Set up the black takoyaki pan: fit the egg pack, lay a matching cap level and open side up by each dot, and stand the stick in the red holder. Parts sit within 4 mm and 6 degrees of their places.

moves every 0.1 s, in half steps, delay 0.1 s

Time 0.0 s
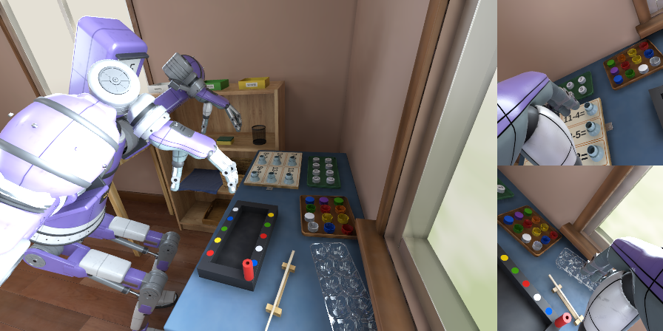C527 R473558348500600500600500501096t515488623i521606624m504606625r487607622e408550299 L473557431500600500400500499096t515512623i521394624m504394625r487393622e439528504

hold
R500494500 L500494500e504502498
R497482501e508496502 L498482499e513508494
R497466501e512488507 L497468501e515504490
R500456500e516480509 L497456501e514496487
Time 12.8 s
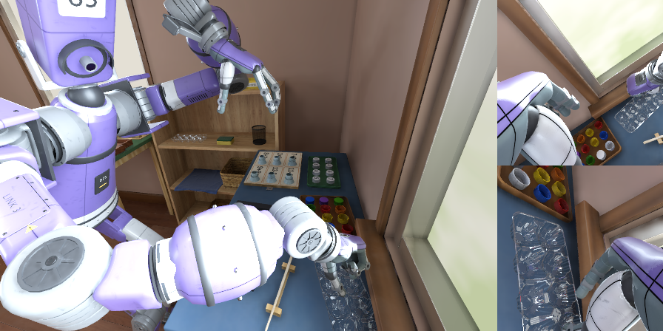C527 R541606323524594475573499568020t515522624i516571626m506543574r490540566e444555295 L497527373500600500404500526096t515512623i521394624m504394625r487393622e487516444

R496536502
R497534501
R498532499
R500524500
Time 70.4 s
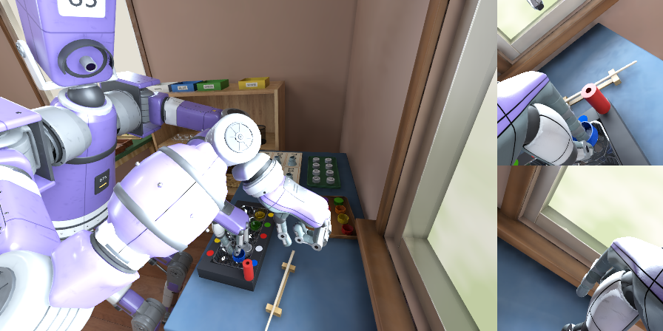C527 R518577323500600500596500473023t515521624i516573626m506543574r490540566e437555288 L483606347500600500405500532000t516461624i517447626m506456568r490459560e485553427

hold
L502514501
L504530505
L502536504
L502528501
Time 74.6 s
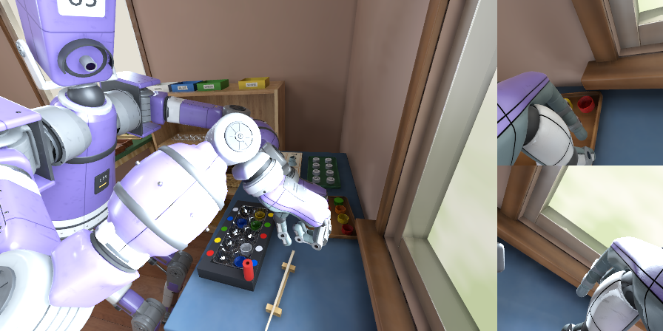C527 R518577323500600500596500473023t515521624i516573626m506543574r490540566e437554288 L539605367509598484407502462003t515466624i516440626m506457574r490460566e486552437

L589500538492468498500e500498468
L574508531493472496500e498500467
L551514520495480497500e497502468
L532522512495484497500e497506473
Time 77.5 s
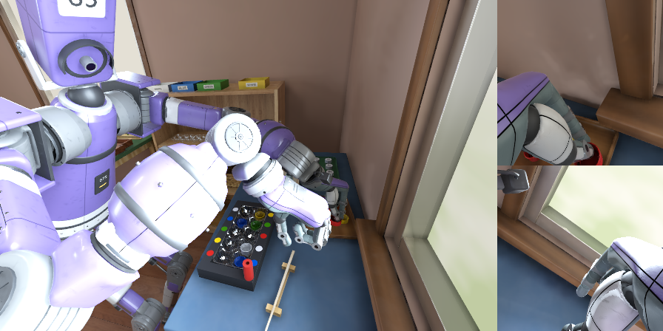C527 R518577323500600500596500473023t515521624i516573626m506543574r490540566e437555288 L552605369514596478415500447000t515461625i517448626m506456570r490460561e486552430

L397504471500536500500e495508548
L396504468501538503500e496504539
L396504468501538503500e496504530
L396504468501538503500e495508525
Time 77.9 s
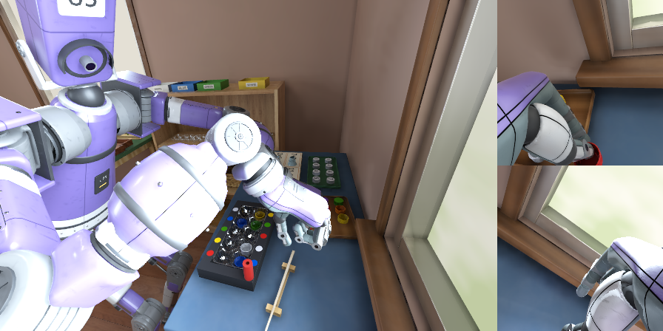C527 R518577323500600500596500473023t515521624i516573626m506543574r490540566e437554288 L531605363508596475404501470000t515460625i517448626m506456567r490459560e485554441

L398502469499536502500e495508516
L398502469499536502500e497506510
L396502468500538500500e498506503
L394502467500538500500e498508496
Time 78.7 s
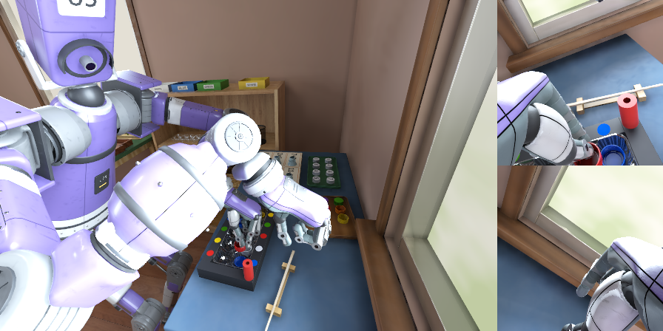C527 R518577323500600500596500473023t515521624i516573626m506543574r490540566e437554288 L488606351495597475402500522000t515460625i517448626m506456567r490459560e484557443

L453500485500518500500
L476500493
L492500498
hold
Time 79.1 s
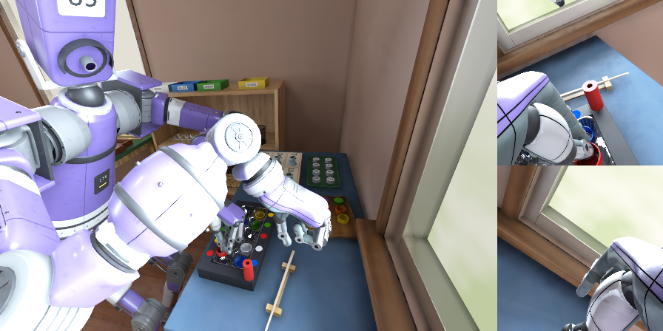C527 R518577323500600500596500473023t515521624i516573626m506543574r490540566e437554288 L479606349492597475405501533000t515460625i517448626m506456567r490459560e484558441

hold
L502514501
L502530501
L502536501
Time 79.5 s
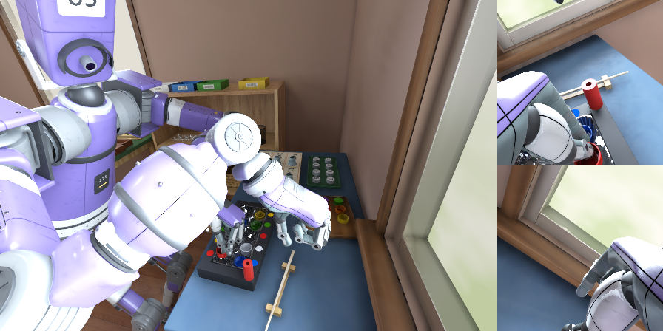C527 R518577323500600500596500473023t515521624i516573626m506543574r490540566e437554288 L479607348492597475405500532000t515460625i517448626m506456567r490459560e484559441

L502528501
L500516500
hold
hold
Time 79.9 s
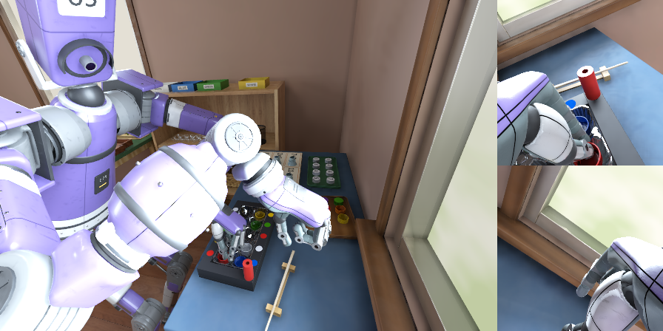C527 R518577323500600500596500473023t515521624i516573626m506543574r490540566e437554288 L479612349492597475405500532000t515460625i517448626m506456567r490459560e482562441

hold
L500500500t500496499i500503499
L500502500t501500500i500499500
Lt500501500e503494499
L500498500t500501500i500498501
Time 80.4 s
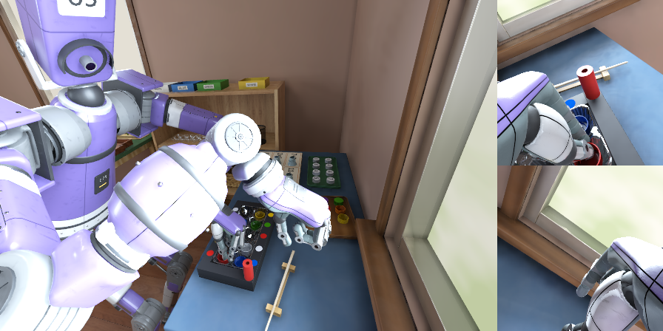C527 R518577323500600500596500473023t515521624i516573626m506543574r490540566e437554288 L479613349492597475405500532000t515461625i516448626m506456567r490459560e482562441

Lt500501499i500496500
L500496500t500502499i499495500
L497492501t500506499i499492499m500500503r500500502
L496486502t500505500i499494500m500499503r500501504
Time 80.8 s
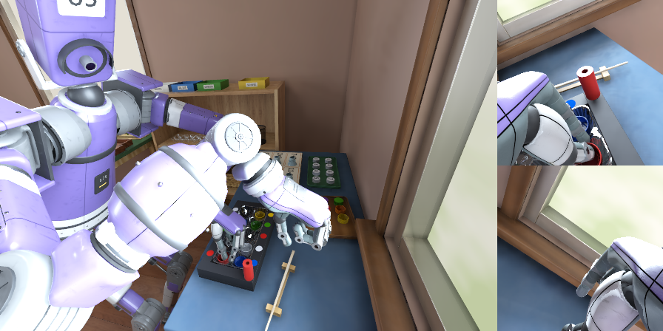C527 R518577323500600500596500473023t515521624i516573626m506543574r490540566e437554288 L479612348492597475405501532000t515463625i517445626m506456567r490459560e483561441

L489482503t500502500m500499503r500501505
L484480504m500500502
L486492504m500500502r500500502
L492508502m500500502r500500501
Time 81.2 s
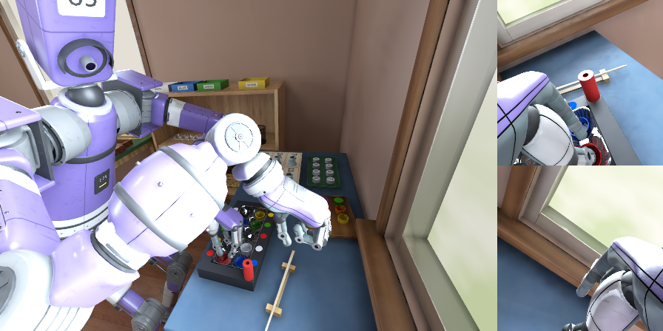C527 R518577323500600500596500473023t515521624i516573626m506543574r490540566e437554288 L477609349492597475405500532005t515467625i516440626m506456571r490460565e483560441

L497516501m500500502r500500501
L500516500
hold
L500504500m500501501
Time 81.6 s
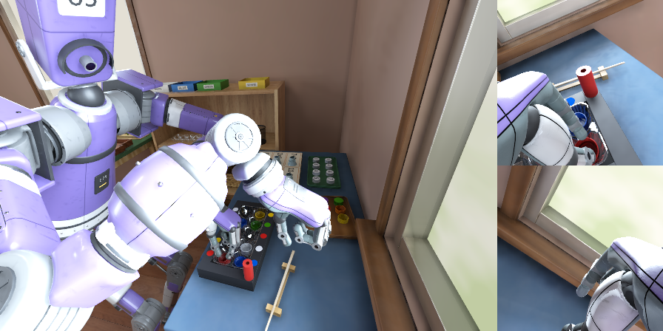C527 R518577323500600500596500473023t515521624i516573626m506543574r490540566e437554288 L476611349492597475405501532004t515467625i516440626m506456573r490460566e482562441

hold
hold
hold
hold
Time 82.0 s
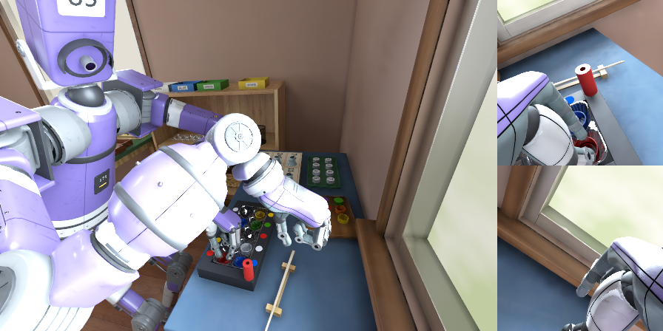C527 R518577323500600500596500473023t515521624i516573626m506543574r490540566e437554288 L476611349492597475405500532004t515467625i516440626m506457574r490460566e482562441

L507482504502500501500t500499500
L519464511504500500500e513468510
L548462530505500499500e513456530
L572476546506500497500e507458552
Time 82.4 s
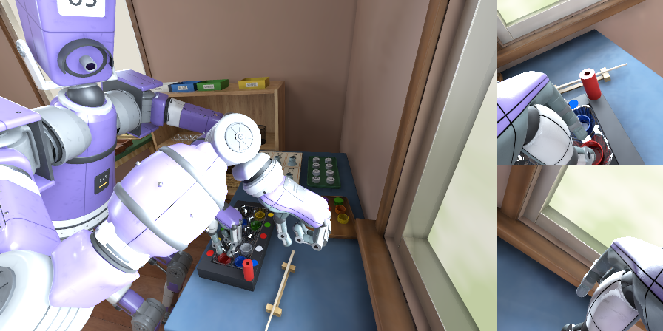C527 R518577323500600500596500473023t515521624i516573626m506543574r490540566e437554288 L478608350492597476405500532003t515466625i516440626m506457574r490460566e483559442

L587490557508500498500e498466563
L592496560508500498500t500501500e494470563
L593498558509502496500e492472558
L593500558507502495500e492474546
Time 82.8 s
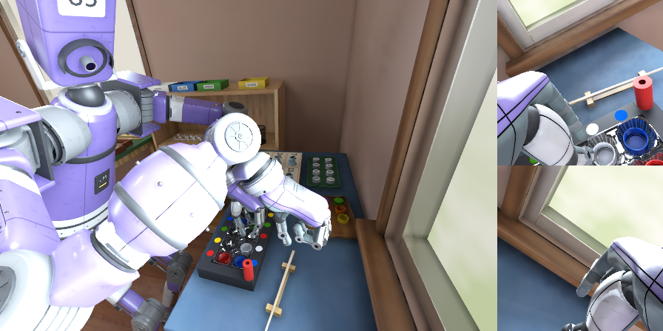C527 R518577323500600500596500473023t515521624i516573626m506543574r490540566e437554288 L494605361493598482405500532003t515466624i516440626m506457574r490460566e484552453

L594500561508500498500
L592500560508498498500
L591498559506500497500
L591500559506500497500
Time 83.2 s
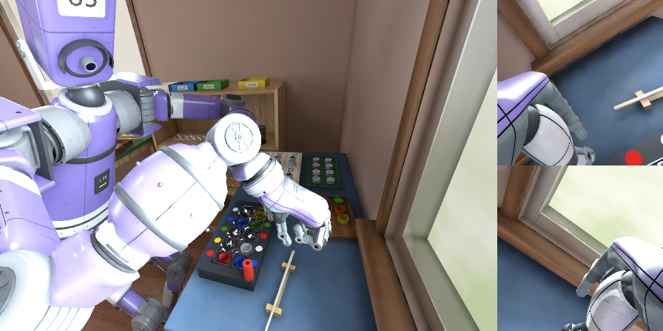C527 R518577323500600500596500473023t515521624i516573626m506543574r490540566e437555288 L514605374495599488406500533004t515467625i516440626m506457574r490460566e482547462

L594500561509500496500e497482512
L591500559509500496500e500482507
L592500557506500497500e502488501
L588502555506500497500e501494498
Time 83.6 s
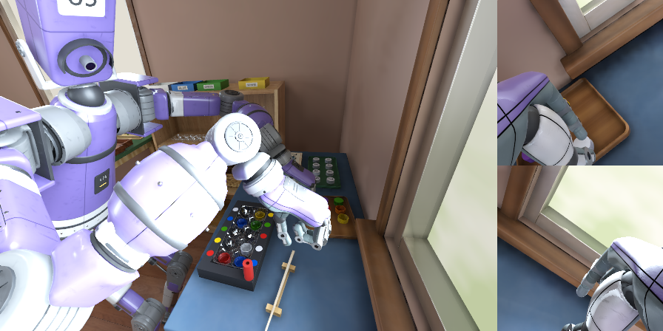C527 R518577323500600500596500473023t515521624i516573626m506543574r490540566e437554288 L534605386498600494406500533004t515467625i516440626m506457574r490460566e481543466

L574504547506500497500e505494491
L557510537506500497500
L535518523
L520524514504500498500
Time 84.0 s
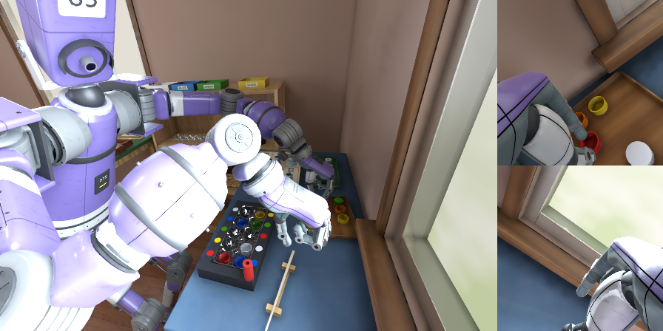C527 R518577323500600500596500473023t515521624i516573626m506543574r490540566e437555288 L549606396499600498406500533004t515467625i516440626m506457574r490460566e482543465

L509520505
L502508501
hold
hold
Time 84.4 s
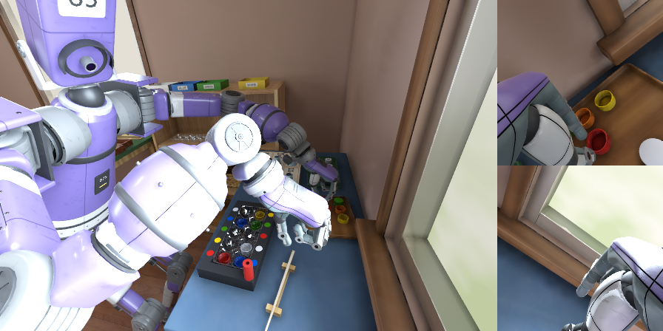C527 R518577323500600500596500473023t515521624i516573626m506543574r490540566e437555288 L552609398500600500406500533004t515467625i516440626m506457574r490460566e482544463

L498514492t500497499i500503499
L494530487t501494498i501506498m500500497r500500498
L494536487t500498499i500502499m500499500r499500500
L499532495t500496499i500504499m500500498r500500498
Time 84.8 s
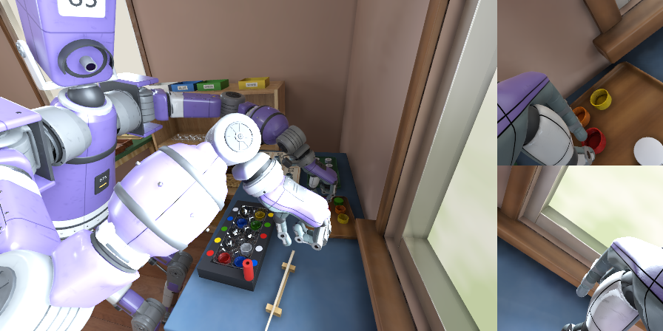C527 R518577323500600500596500473023t515521624i516573626m506543574r490540566e437555288 L551612396500600500406500533000t515464624i516442625m506457574r490460566e482546462

L500520500i500502500m500500497r500500497
hold
Lm500500497r500500497
Li500501500m500500497r500499498
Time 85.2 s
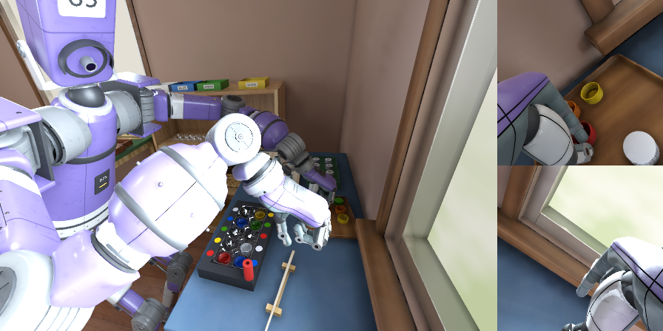C527 R518577323500600500596500473023t515521624i516573626m506543574r490540566e437555288 L551617396500600500406500533000t516461623i516445624m506456570r490460562e482548461

Lt500498500r500499498
Lm500500498r500499498
L500496500i500502500
L498478499i500502499
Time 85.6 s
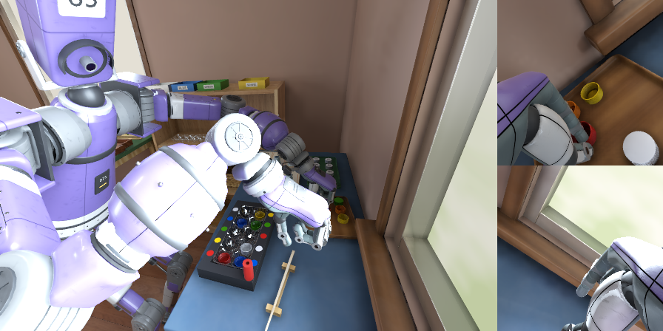C527 R518577323500600500596500473023t515521624i516573626m506543574r490540566e437555288 L551617396500600500406500533000t515461623i516446624m507456567r490459560e482548461

L491458495t500498499i500503499
L470444485t500497499e500466516
L445446475e498468520
L423464465
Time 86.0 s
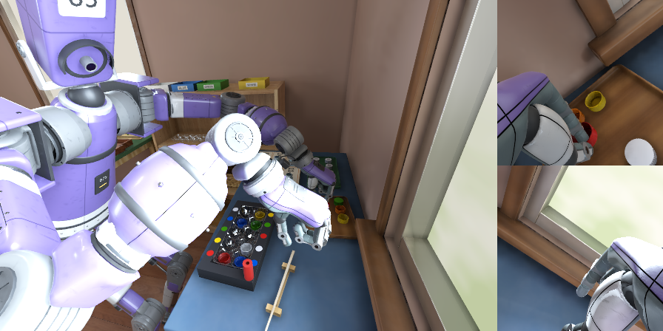C527 R518577323500600500596500473023t515521624i516573626m506543574r490540566e437555288 L549609395500600499406500533000t515461623i516446624m507456567r490459559e482544463

L411486458
L404500454
L404502454
L402502453
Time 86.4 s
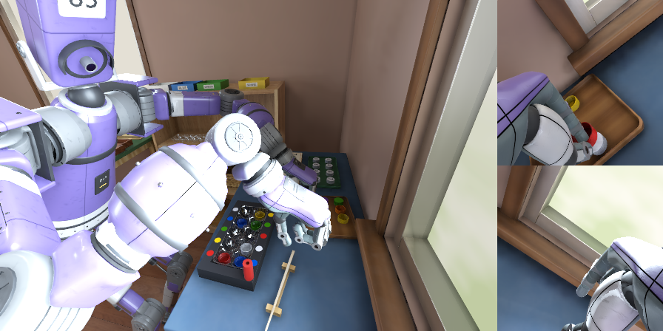C527 R518577323500600500596500473023t515521624i516573626m506543574r490540566e437555288 L531605387501600499406501533000t515460623i516446624m507456567r490459559e482543466

L404502454e508506474
L406502455501498503500e511506469
L407500453e512510459
L406502455e513516454
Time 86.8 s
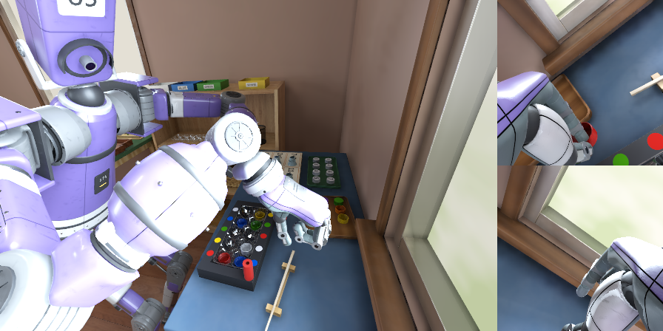C527 R518577323500600500596500473023t515521624i516573626m506543574r490540566e437554288 L511605377500600499406501533000t515460623i516446624m507456567r490459559e483545461

L413500459500500500500e511516453
L433502468e508514458
L456500479
L480500491
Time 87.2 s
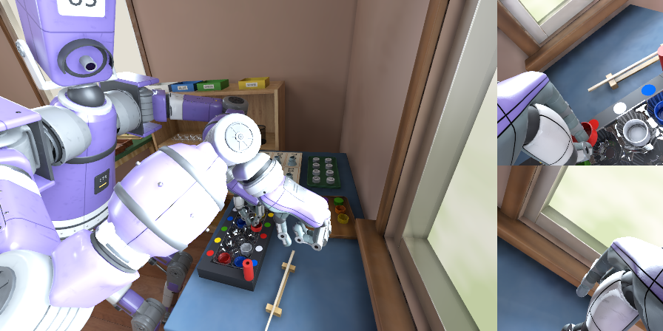C527 R518577323500600500596500473023t515521624i516573626m506543574r490540566e437554288 L493605369500600499405500532000t515460623i516446624m507456567r490459559e485548452

hold
hold
hold
L501516503
L501532505
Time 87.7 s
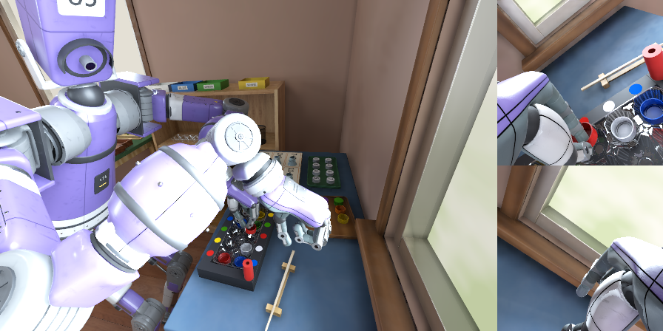C527 R518577323500600500596500473023t515521624i516573626m506543574r490540566e437554288 L491605368500600499405500532000t515460623i516446624m507456567r490459559e485549450

L500538504
L502530501
L500518500
hold
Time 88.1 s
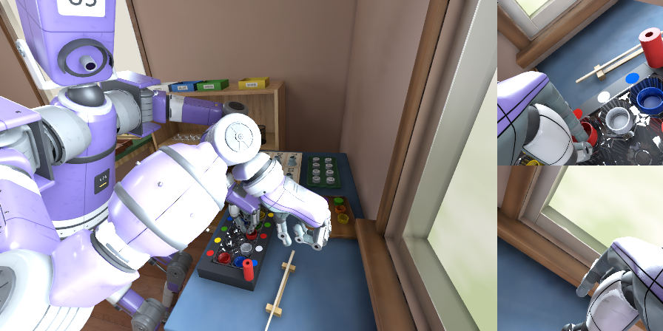C527 R518577323500600500596500473023t515521624i516573626m506543574r490540566e437554288 L491611369500600499405500532000t515460623i516446624m507456567r490459559e484553451

hold
L500500500t500498500
L500502500t500499500i500501500
Lt500501500i500499500
